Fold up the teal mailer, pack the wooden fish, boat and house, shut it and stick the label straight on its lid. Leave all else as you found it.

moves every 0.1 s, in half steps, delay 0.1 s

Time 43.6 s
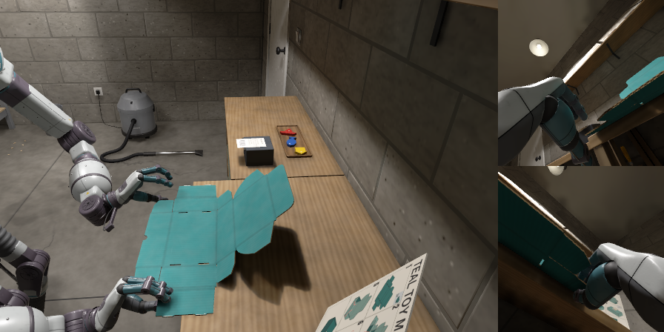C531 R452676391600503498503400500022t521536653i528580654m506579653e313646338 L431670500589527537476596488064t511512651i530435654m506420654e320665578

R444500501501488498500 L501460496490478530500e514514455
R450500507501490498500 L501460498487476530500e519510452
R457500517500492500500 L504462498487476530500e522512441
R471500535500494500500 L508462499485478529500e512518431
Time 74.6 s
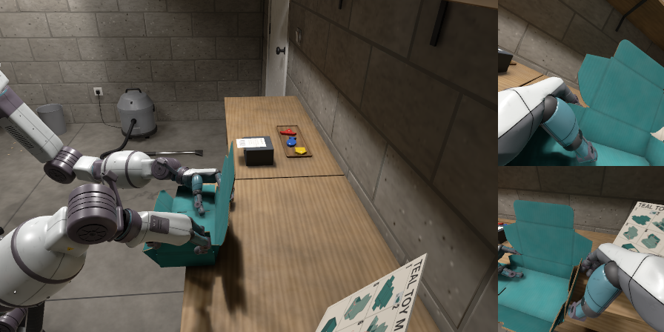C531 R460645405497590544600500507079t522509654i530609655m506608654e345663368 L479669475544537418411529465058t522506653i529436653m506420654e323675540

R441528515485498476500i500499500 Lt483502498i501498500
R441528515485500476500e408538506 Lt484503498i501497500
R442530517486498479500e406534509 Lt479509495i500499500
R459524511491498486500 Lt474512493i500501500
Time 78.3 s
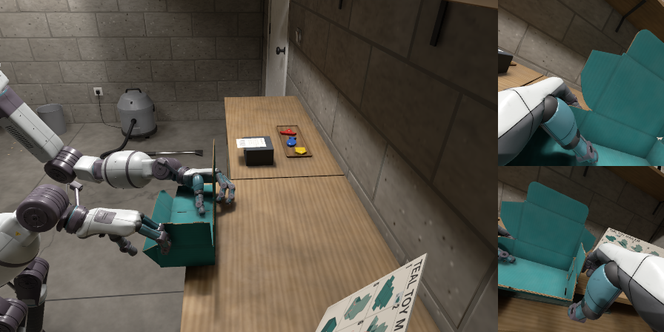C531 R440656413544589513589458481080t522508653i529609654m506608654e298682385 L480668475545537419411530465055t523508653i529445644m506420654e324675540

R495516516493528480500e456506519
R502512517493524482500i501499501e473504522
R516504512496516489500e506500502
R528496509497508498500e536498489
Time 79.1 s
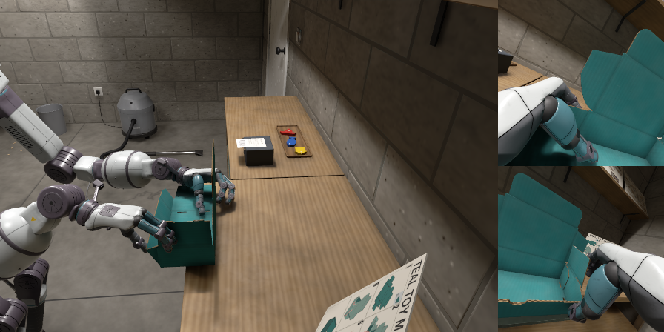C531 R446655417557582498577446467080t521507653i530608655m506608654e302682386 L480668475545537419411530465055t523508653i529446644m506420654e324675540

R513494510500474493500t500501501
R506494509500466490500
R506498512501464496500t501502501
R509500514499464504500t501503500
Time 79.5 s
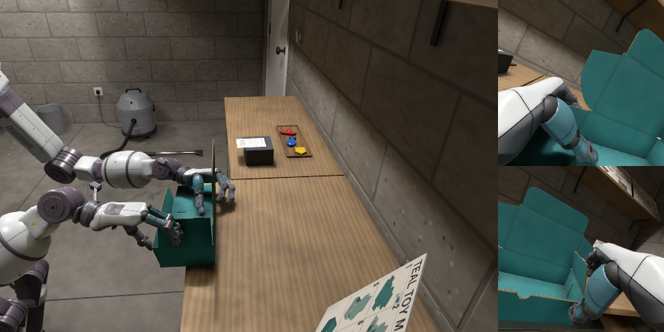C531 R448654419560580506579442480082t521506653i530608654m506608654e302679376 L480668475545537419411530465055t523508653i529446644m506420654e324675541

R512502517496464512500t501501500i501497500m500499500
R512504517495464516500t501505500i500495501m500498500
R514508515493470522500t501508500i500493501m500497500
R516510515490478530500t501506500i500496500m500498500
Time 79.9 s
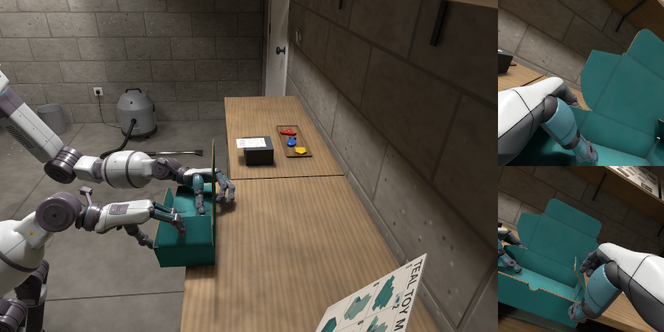C531 R449654423549585518586449505078t521508653i529606655m506607654e313666351 L480668475545537419411530465055t522508653i529446644m506420654e324675541

R516512515486484532500i501496500m500498500e589448459
R516512515481488531500m500498500
R515512514475494529500t500502500m500498500
R512512514471498525500t500501500
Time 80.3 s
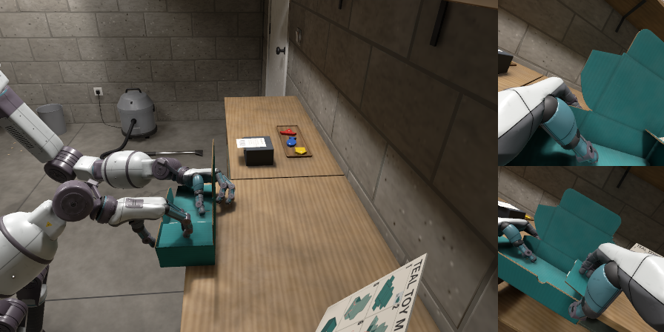C531 R451656425529595511593469519072t521511653i530602655m506604654e331657346 L480668475545537419411530465055t522508653i529446644m506420654e324674541

R512516514467502520500i500501500
R510518513467504520500t501500500
R510520513466506522500
R512522511465506523500
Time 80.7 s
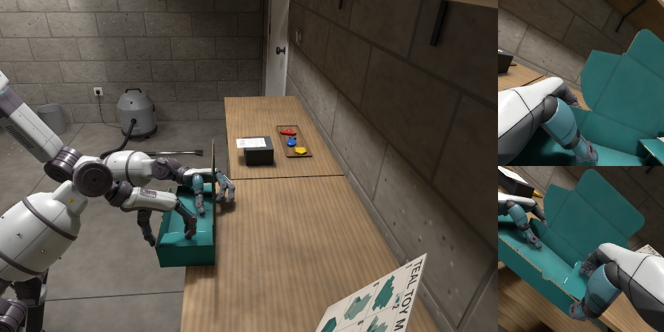C531 R451658426518598491596484522072t521510653i530602655m505603654e342655350 L480668475545537419412530465055t522508653i529446644m506420654e324674540

R512524507467508523500
R512522504467510523500
R510522500469514524500t500501500m500501501
R511520498470516523500
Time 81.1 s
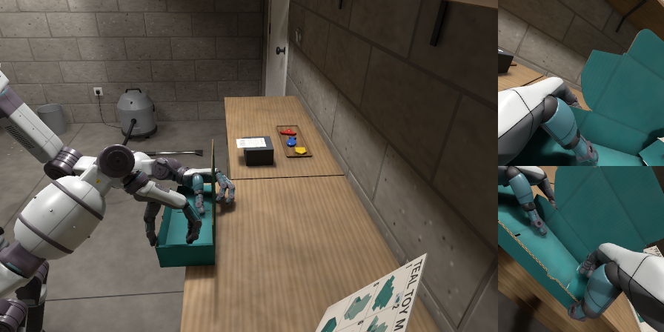C531 R452661427501594465598506518073t522509653i530602655m506603654e359650361 L480668475545537419412530465055t523508653i529446644m506420654e324675540

R508514499481512516500i500501500
hold
R502504497498502503500t500501500
R504504495
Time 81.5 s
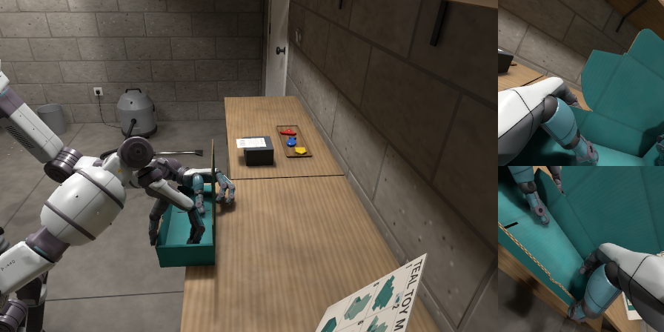C531 R453662427491589455598516510074t521509653i530603655m507604654e364649366 L480668475545537419411530465055t523508653i529446643m506420654e324675540

hold
R505506496e491516516
Re479536537
Re472548554
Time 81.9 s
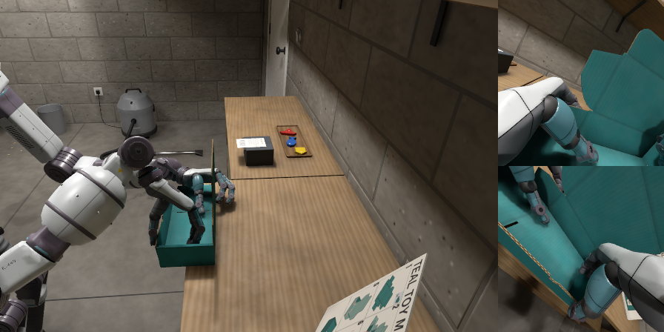C531 R453662427490588454598516511074t522508653i530603655m507603654e362652369 L480668475545537419412530465055t523508653i529446643m506420654e324675540

Re470548560
Re470546563
Re472544567
Re471542568
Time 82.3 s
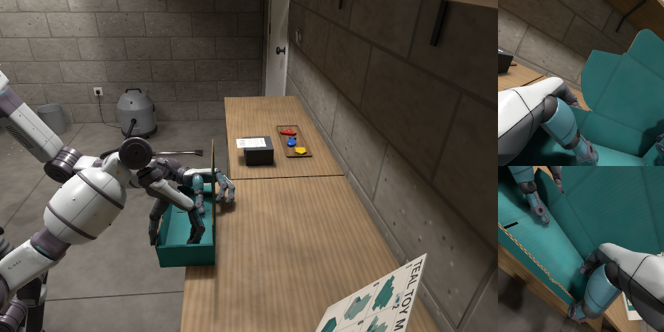C531 R453662427490589455598516511074t522508653i530603655m507603654e358659379 L480668475545537419412530465055t523508653i529446643m506420654e324674540

R504508495e471538571
Re470536580
Re477526560
R502506494
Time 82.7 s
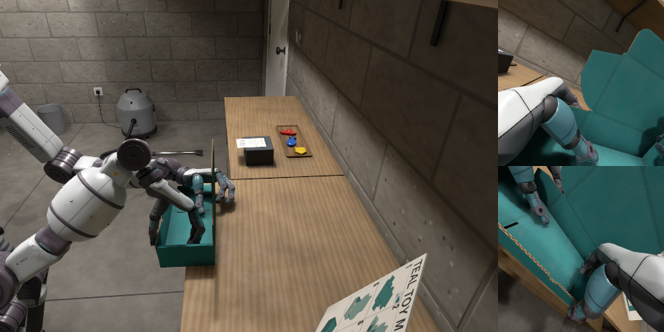C531 R453662427490589455598516511074t521508653i530603655m507603654e351667396 L480668475545537419412530465055t523508653i529446643m506420654e324675540

hold
hold
R501508496500502497500
R488514503505506486500
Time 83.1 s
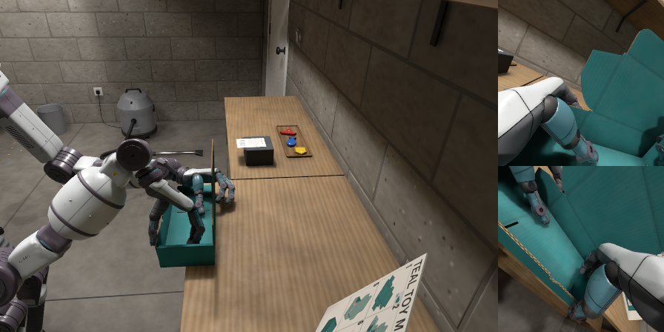C531 R453662427490589455598516511074t521508653i530603655m507603654e351668396 L480668475545537419412530465055t523508653i529446643m506420654e324675540

R472520507511506476500
R473516499513492482500i500503500m499503500
R481506486510476493500t500499500i500505500m499505500
R490500477510466500500
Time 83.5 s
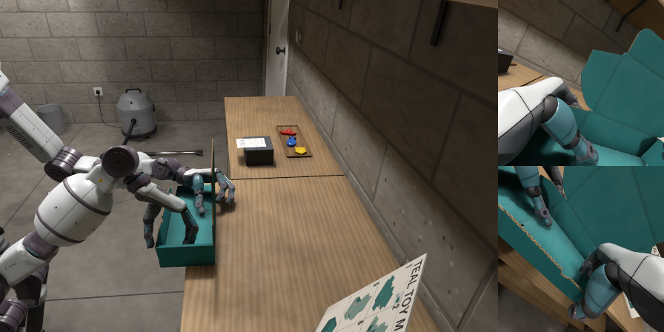C531 R449665428501592460599504512074t521509653i530604655m506605655e341673394 L479668475545537419411530465055t523509653i529446643m506420654e324675540

R493502477509464502500m500504500
R495502476510464503500t500499500
R500502477509462504500
R504500478509462504500
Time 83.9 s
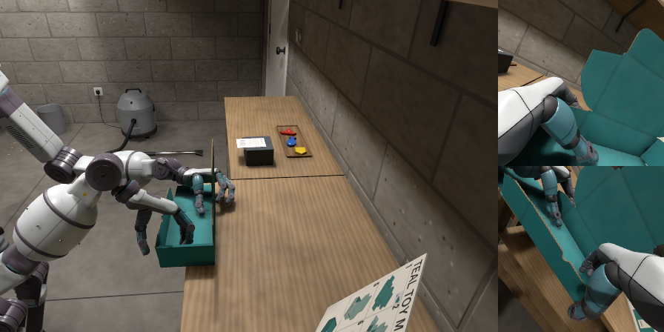C531 R447665424510594467593504537080t521509653i530608655m506610654e336673383 L479668475545537419411530465055t523509653i529446643m506420654e324674541

R507502478509464504500m499499500
R510502477509464504500
R514502478508462506500
R516502479508462506500m500499500
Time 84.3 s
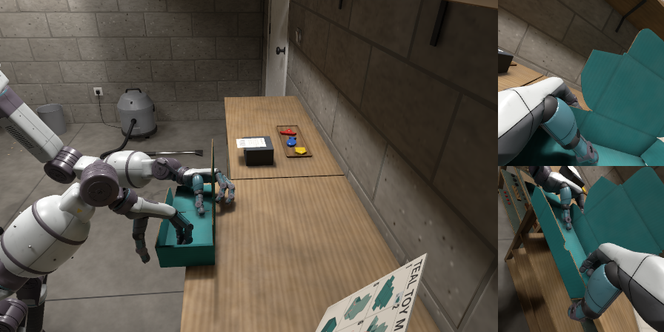C531 R448665420515596476577504564080t521508653i530608655m506610654e336669371 L479668475545537419411530465055t523509653i529446643m506420654e324675540

R517502480506462505500m500498500
R517502480505462504500
R517502480504462505500e522478474
R518502483502462504500
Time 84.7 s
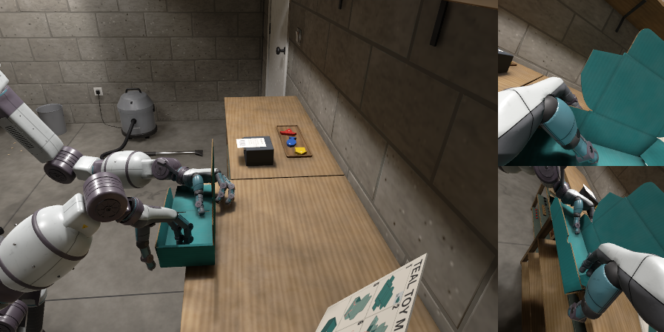C531 R450665417517597483558504581080t521508653i530608655m506609654e339665365 L480668475545537419411530465055t523509653i529446643m506420654e324675540

R519502484503462502500m500498501
R518502486502462501500
R518502486502462501500
R520502490500462500500
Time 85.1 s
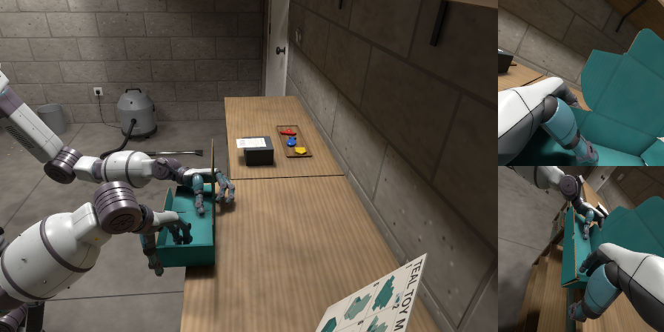C531 R453665414520598490530504595079t521508653i530608655m506608655e346658359 L479668475545537419411530465055t523509653i529446643m506420654e324675540

R522504491501462498500
R522506494500464497500
R521506499500466497500m499498499
R522506507500474503500
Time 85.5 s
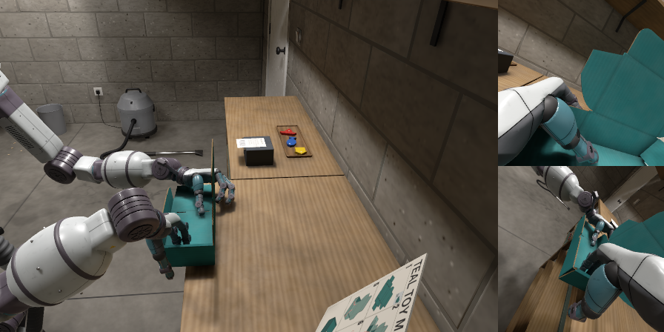C531 R456665413523597495506504600079t521508653i530608655m506608655e350654358 L480668475545537419411530465055t523509653i529446643m506420654e324675540

R522510514501486506500
R520510520500494507500
R517512520498498509500m501501500
R513506512m501502500
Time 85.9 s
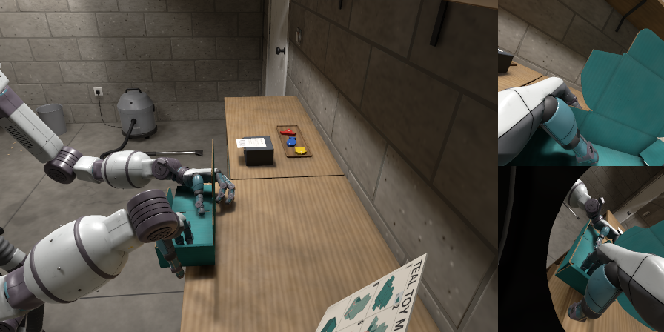C531 R460666417520598498492503600079t521508653i530609655m505606654e358651361 L480668475545537419411530465055t523509653i529447643m506420654e324675540

Ri500499500e506502512
hold
hold
hold
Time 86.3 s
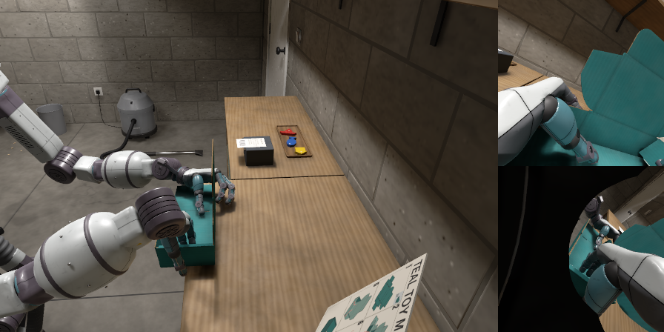C531 R461667418518598498492504600080t521508653i530608655m506608654e359651363 L480668475545537419411530465055t523509653i529446643m506420654e324674540

hold
R504504498
hold
Ri500498499
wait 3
Rt502518500i500501501m500489501
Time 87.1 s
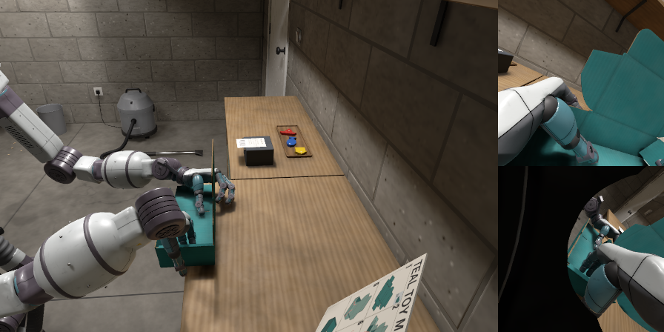C531 R461667417518598498492504600079t521508653i530608654m506608654e359651363 L480668475545537419411530465055t523509653i529447643m506420654e324674540

Rt502521501m498493503
Rt502520501i500489501m498492503
Rt502519500i501489501m497491502
Rt502519499i502491502m498489501
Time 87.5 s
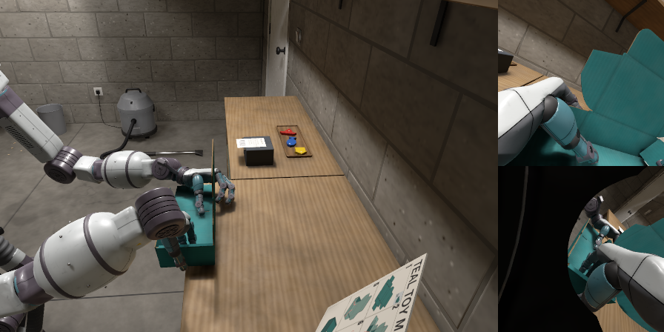C531 R461667418518598498492504600047t524532654i530601655m504599658e359651363 L480668475545537419411530465055t523509653i529447643m506420654e324674540

Rt502520498i502493502m499491500
Rt502513498i501491501
Rt501511497i499488499
Rt501514495i499486498m500497499
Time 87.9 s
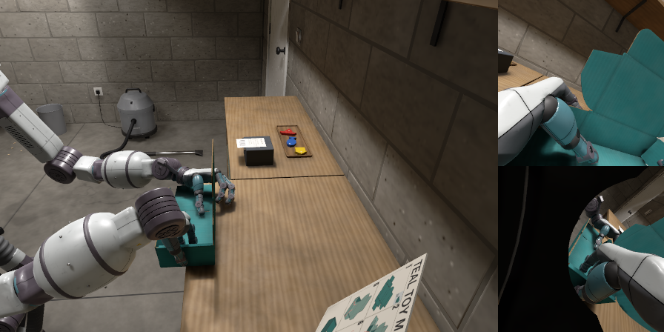C531 R461667417518598498492504600024t526547654i532592657m503592658e359651363 L480668475545537419411530465055t523509653i529447643m506420654e324674541

R503502502t500516494i498485497m499496499
Rt499518494i499485497
Rt499520493i499486497m500498500
Ri499485496m503489497
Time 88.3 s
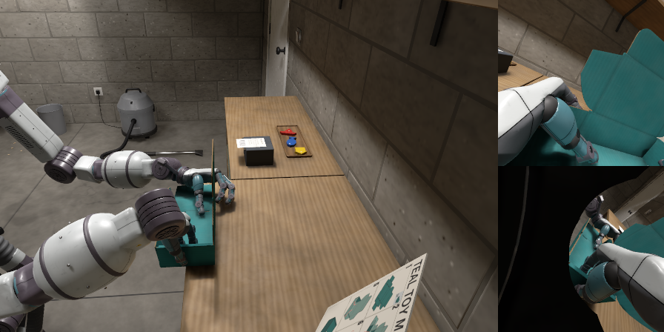C531 R461667417518598497492504600017t525549653i531585656m502588657e359651362 L480668475545537419411530465055t523509653i529447643m506420654e324674541

Rt498522492i499493501m504486496
Rt497523491m503485494
Rt497523491i500495500m503485494
Ri500494499
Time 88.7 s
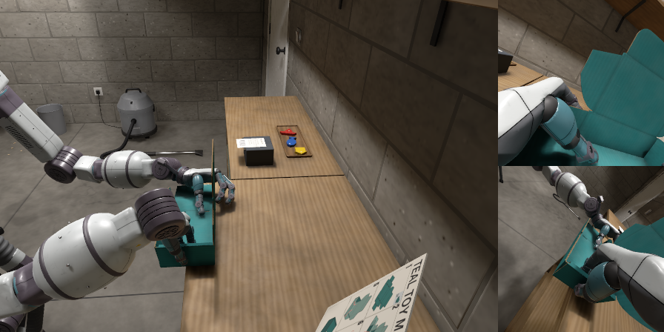C531 R461667417518598498492504600012t524550653i530583658m505582655e359651362 L480668475545537419411530465055t523509653i529446643m506420654e324674541

Ri500494499m502485494
Ri500495500m501486494
Rt497520492i500495500
Rt495505497i500496500
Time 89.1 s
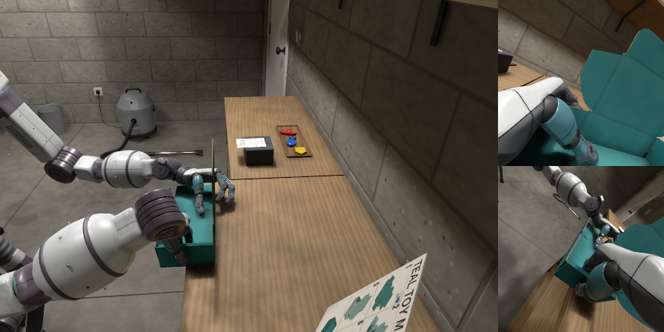C531 R461667416518598497492504600005t524552653i530577657m508576654e359651362 L479668475545537419411530465055t523509653i529447643m506420654e324674541

Rt494507495i500496499
Rt493508494i500495499
Rt495514492i500496499m500490495
Rt498522491i499496500m500490495
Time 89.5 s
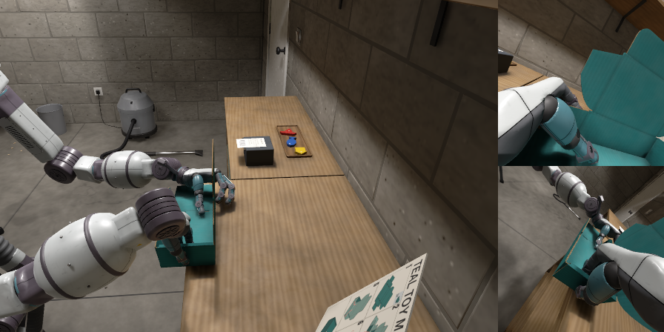C531 R461667417518598497492504600005t519548651i530573657m508573652e359651363 L480668475545537419411530465055t523509653i529447643m506420654e324674541

Rt500524491i499495500m500489495
Rt500512496i500498499m500494497
Rt500499500i501500499m500499500
Rt500498500i501501499m499500500
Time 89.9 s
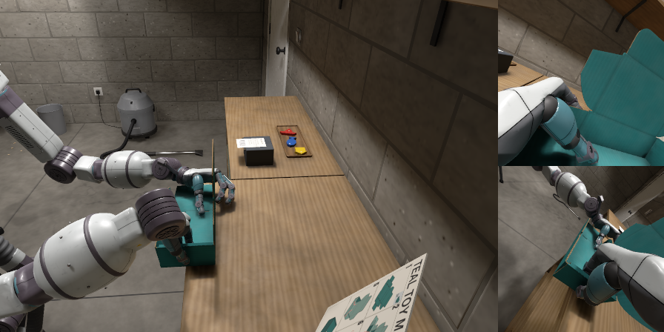C531 R461667417518598498492504600005t520547652i530572657m508573652e359651363 L480668475545537419411530465055t523509653i529447643m506420654e324674541

Ri500504500m500501500
Rt499500499i500506500m500502500
Ri500502499
Rt500496499i500503497m500505500
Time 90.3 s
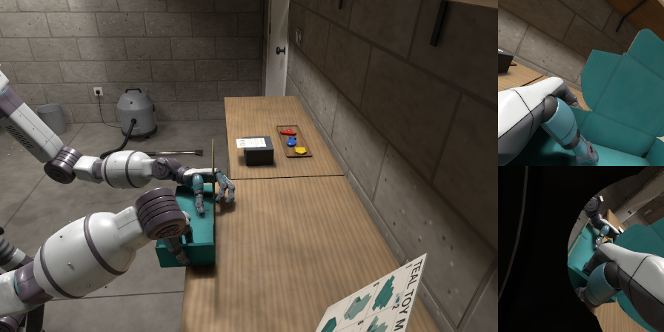C531 R461667417518598498492504600009t519544652i530572657m508575653e359651363 L480668475545537419411530465055t523509653i529447643m506420654e324674541

Rt501491500i500513497m499508501
Rt502490501i500516494
Rt501495502i500511498m498504502
R504502501500500503500i500500501m499500501
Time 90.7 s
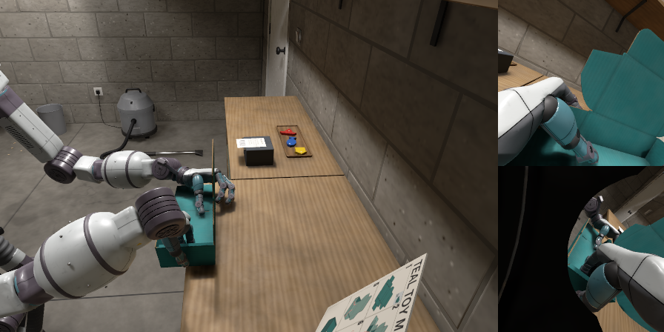C531 R461667417518598498492504600029t521535653i530586653m507583654e359651363 L480668475545537419411530465055t523509653i529447643m506420654e324674541

R506498502500500507500i500495502
R508484503500498510500t501500500i500495501m500498500
R508466503500498510500i500497500
R508448503500500507500
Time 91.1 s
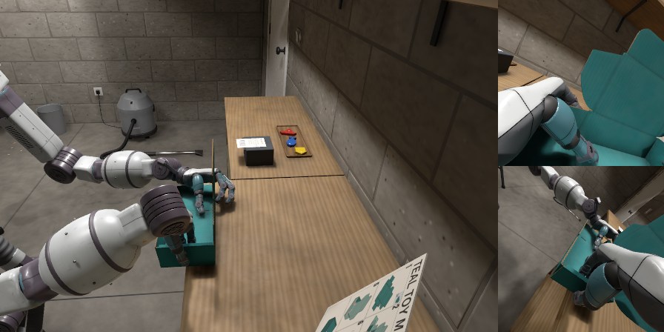C531 R462663418513599498491503600025t521535653i530581655m506581654e363648364 L480668475545537419411530465055t523509653i529447643m506420654e324674541

R506436505
R510442523501510498500e521472486
R515466554504524495500e505490494
R515508569505528494500
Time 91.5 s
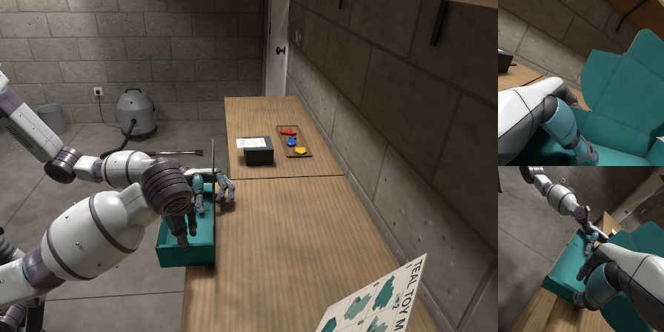C531 R463651423513599497500503600025t522535653i530581655m506581654e367643363 L480668475545537419411530465055t523509653i529447643m506420654e324674541

R508550569504518495500
R503578555502508497500
R502588544
R500578530
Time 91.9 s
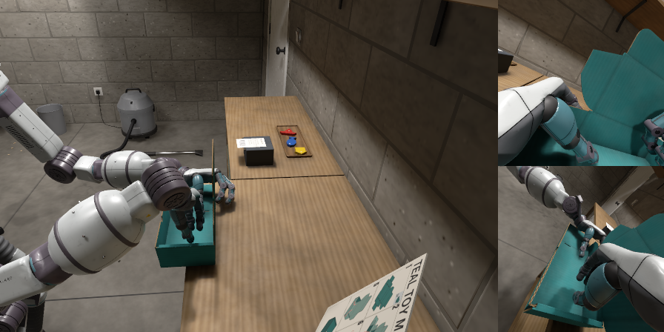C531 R464661434515599497508501600025t522535653i530581655m506581654e365649367 L480668475545537419411530465055t523509653i529447643m506420654e324674541

R501556516
R502536504500500503500 L496526495
R504526501500500507500 L499514494
R507524500498500519500 L501504496
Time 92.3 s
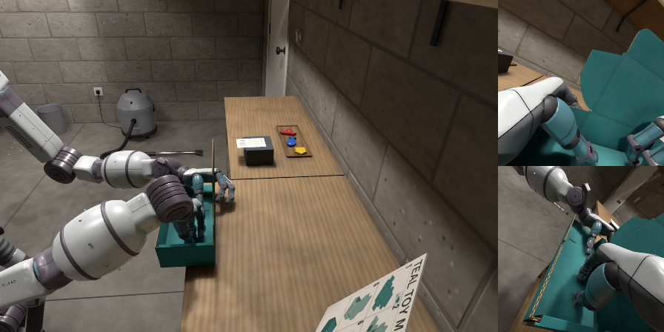C531 R464670437514599498508501600025t522535653i530580654m506581654e362652370 L479668475545537419411530465055t522509653i529447643m506420654e324674540

R511526498495500529500 L502496497
R511526498495500529500 L506490499
Ri500502501 L506486499t482490499i501500502
Rm499500500 L504490501t486487501i500501502
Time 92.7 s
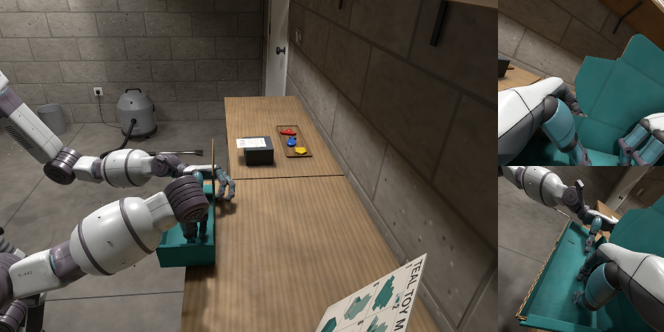C531 R465671437497600497508503600024t522535653i530579654m506580654e370648374 L480664475545538419412532466065t504518647i529447643m506420654e325674538

Rt500503500i500502501 L504496501t490488501
Rt500506499i500499500m500499500 Lt493496499i501500502
Rt500507499 Li501498502
Rt500505499 Li501497501
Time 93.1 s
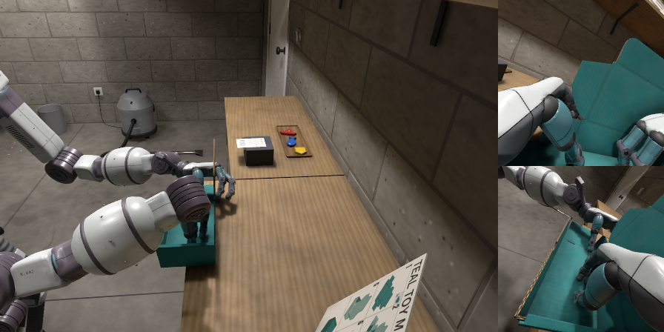C531 R465671438497600497508503600020t522538653i530579654m506580653e370648374 L480662475545539420412534467054t497507649i530445647m506420654e325674540

Rt500501500 L504508505t498499499i500499499
R500522497496500502500t500499500i500500501 L502508527t499500500i500501499
Rt500498500i500501501m500501501 L501510548t500501500
L501510558i500501500m500499500
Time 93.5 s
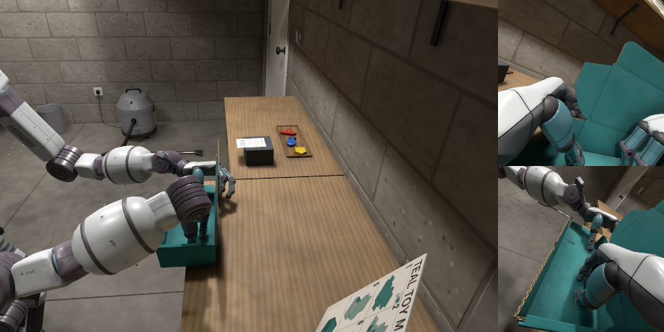C531 R465671438497600497508503600020t522539653i530578654m506579653e370647374 L480663480545539420412534467055t499507650i530445647m506420654e325673545

Rt500497501i500503501m500502501 L497510553500502500500t498502499i500499500m500498500
L494508538500508503500m500498500
Ri500504501 L491508526500512507500t496505497i500496500m500496500
Rt500498500m499502501 L488508519499516512500t505507499i501482505m500490500
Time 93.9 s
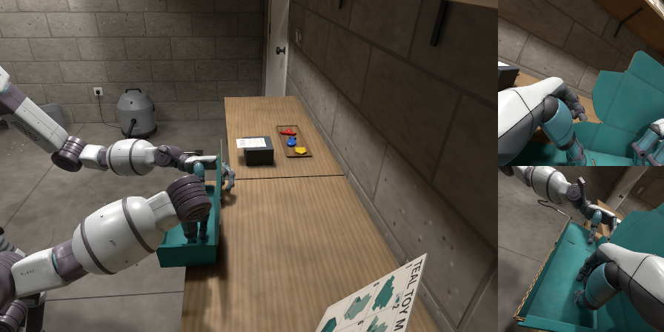C531 R465671437497600497508503600022t522537653i530579654m506580654e370647374 L478663488541539418410532470058t499508650i530442647m506417654e325668558

Ri499504501m499502502 L486508512499520512500t509507500i501469507m500484500
Rm499503502 L486506509497522510500t520506502i499466506m500482501
Ri500505502 L487506508498520513500t516501502i499470502m500480500
Rm500503502 L487508508498520513500t510499502i499475501m500478500
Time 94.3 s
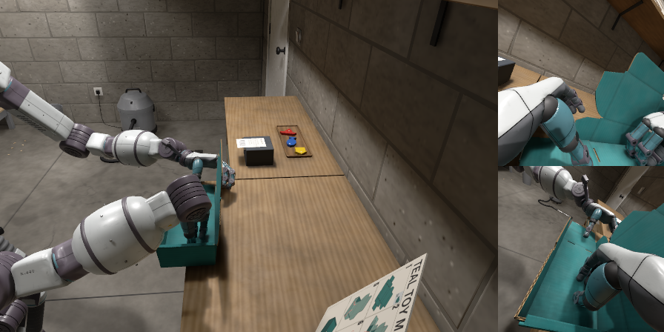C531 R465671437497600497508503600024t521535653i530579654m505580654e370647374 L474664490527541413405524482095t518515651i530404654m506395655e328661571

Ri500506502 L488504506499520512500i500479501m500477500
Rm500503502 L486506505499520512500t501499501i500482501m500482500
L486506505498520513500i500483499
Ri500506501m500504502 L487506508498520513500t501500500i500488498
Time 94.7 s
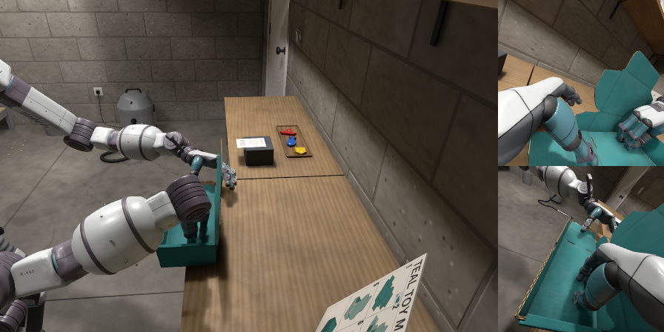C531 R465671437497600497508503600024t521535653i530579654m506580654e370647374 L470665491513541410402517494118t521514652i530379655m506372655e330658574

Ri500507501 L487504508496520512500t501500500
L487506508496520512500
L488504506499520512500
Ri500507502 L490504507499520512500
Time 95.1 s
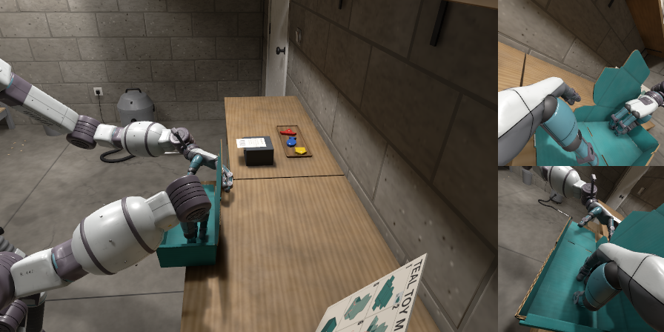C531 R465671437497600497508503600025t521535653i530580654m506580654e370648374 L466665492497539408401509508119t521514652i530373655m506370655e333656575

L488506506499520512500
Ri500507502 L486508505499520512500
L482504504497516510500
L470506503498510506500
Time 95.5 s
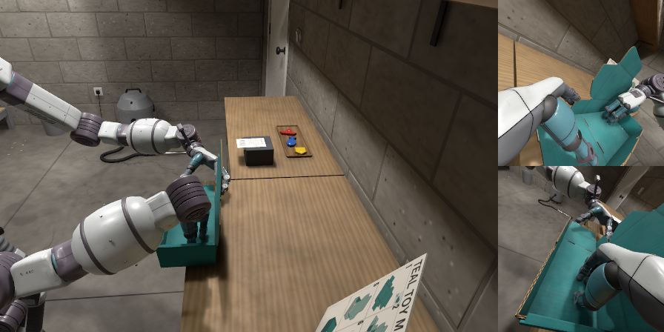C531 R465671437497600497508503600025t521535653i530580654m506581654e370647374 L461665493480536409403501522119t521514652i530373655m506370655e337653576

Ri500508502 L460506500500504503500
L456504495502498501500i500497499e460506530
L461504488500490500500i500497499e451508531
L469506481500478500500i500497499e444512528
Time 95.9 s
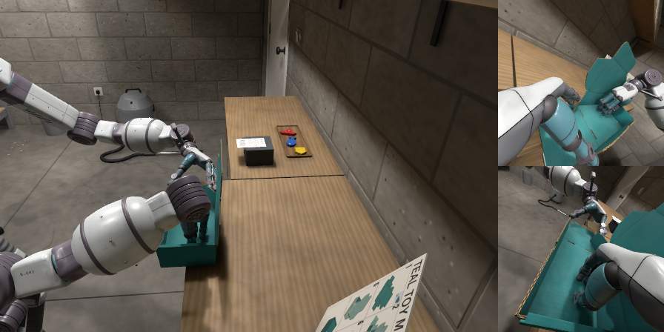C531 R465671437497600497508503600025t521535653i530580654m506581654e370648374 L452665492481537409402500521119t521514652i530370653m506370655e329654581

L478504476499468502500
L488502473499464502500i500501500
Ri500509502 L493502477500466500500
L496502485498480499500i500502501
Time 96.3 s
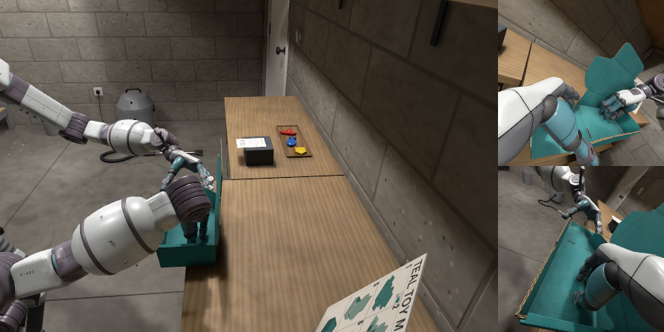C531 R465671437497600497508503600025t521535653i530580655m506581654e370648374 L450665487503537407400500497119t521514652i530368653m506370655e319656586

Rm500504503 L502502494i500502501
Li500503501
L506502499500500500500
Rm500504502 Li501502501
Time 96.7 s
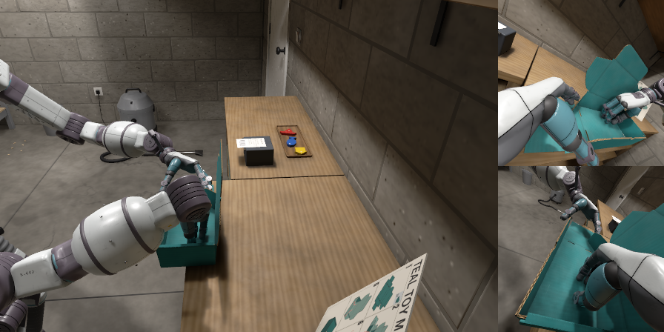C531 R465671437497600497508503600025t521535653i530580655m506581655e370648374 L450665487506536407400500494119t521514652i530370653m506370655e317656585

hold
Li501502501
hold
Ri500509501 L506506499
hold
